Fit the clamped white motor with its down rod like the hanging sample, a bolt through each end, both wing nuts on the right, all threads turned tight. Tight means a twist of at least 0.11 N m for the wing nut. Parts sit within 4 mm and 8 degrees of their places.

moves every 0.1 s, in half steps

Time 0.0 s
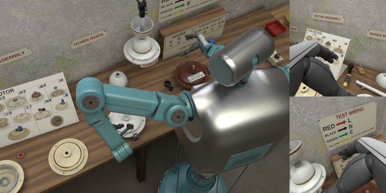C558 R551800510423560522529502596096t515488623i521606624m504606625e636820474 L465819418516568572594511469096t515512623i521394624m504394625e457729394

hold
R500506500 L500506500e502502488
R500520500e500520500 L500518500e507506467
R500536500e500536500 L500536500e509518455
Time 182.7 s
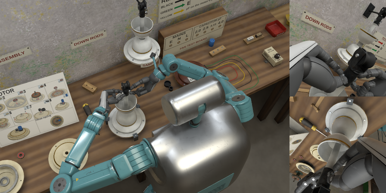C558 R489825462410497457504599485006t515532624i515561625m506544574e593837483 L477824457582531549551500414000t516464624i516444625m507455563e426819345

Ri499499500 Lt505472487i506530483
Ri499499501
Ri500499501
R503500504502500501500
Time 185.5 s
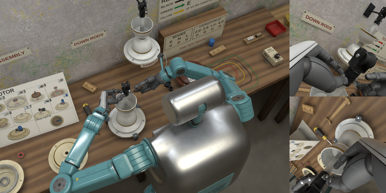C558 R494825465410497457491599512011t515529624i515565625m506544574e601838483 L476824457582531548551499414000t516465624i518444626m507455563e426818344

Lt500501500i499498500
Lt500502499i499498499
Lt501502500
Lt500507500i499492499m500501504
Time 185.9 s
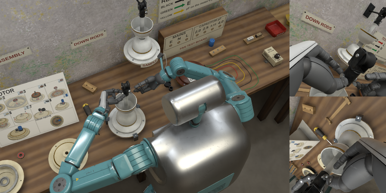C558 R494825465410497457491599512011t515529624i515565625m506544574e601838483 L476824457582531548551499414003t516467623i516441625m507455563e426818344

Lt500508501i499493500
Lt499508501m500501508
Lt499502500
Lt500498500
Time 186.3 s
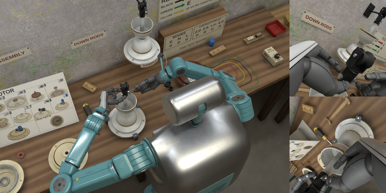C558 R494825465410497457491599512011t515529624i515565625m506544574e601838483 L476824457582531548551499414014t515475624i515434625m507457570e426818344

Lt500497500m499500502
Lm499500502
Lm500500502
Lm500500502
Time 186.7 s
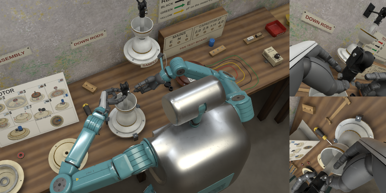C558 R494825465410497457491599512011t515529624i515565625m506544574e601838483 L476824457582531548551499414012t515473624i515434625m506457572e426818344

L498500499m500500502
L493500496t500499500
L488498494
L488498496
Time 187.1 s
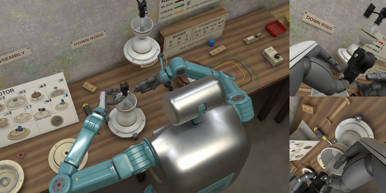C558 R494825465410497457491599512011t515529624i515565625m506544574e601838483 L475824456582531548551499414011t515472624i515434625m506457574e426816343

hold
hold
L500500500
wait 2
L498500499497504505500
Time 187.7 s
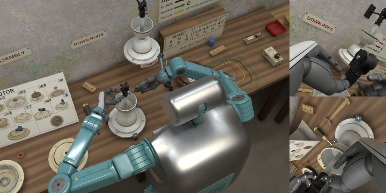C558 R494825465410497457491599512011t515529624i515565625m506544574e601838483 L474824456582531548551499414011t515472624i515434625m506457574e426814343

L496498500494508512500
L494496499492514520500
L494496499489518526500
L497496501489516521500
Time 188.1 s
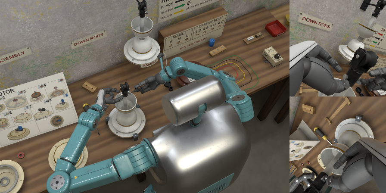C558 R494825465410497457491599512011t515529624i515565625m506544574e601838483 L473824455581544539543500410011t515472624i515434625m506457574e424812345

L505496503493510514500
L509498505496506507500
L513498505498502504500
L512500504
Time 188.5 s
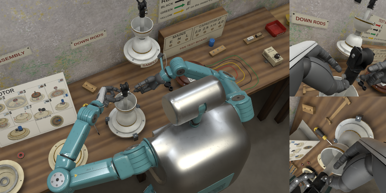C558 R494825465410497457491599512011t515529624i515565625m506544574e601838483 L475824456580551533538500408011t515472624i515434625m506457574e424814349

L509500505
hold
hold
hold
Lt500495500i500504500
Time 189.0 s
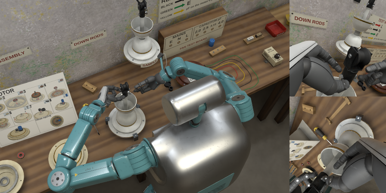C558 R494825465410497457491599512011t515529624i515565625m506544574e601838483 L476824457579551533539500408011t515472624i515434625m506457574e424815350

hold
Lt500495500i500504500
Lt499500500i501504500
Lt500501500i501504500
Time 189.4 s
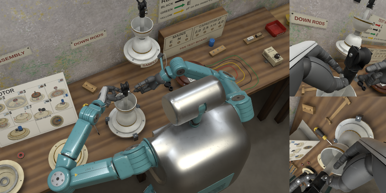C558 R494825465410497457491599512011t515529624i515565625m506544574e601838483 L476824456579551533539500408004t515467625i516439625m506457574e424815350

Li500505500
Li500505500
Li500505500
Lt500497499i500502499
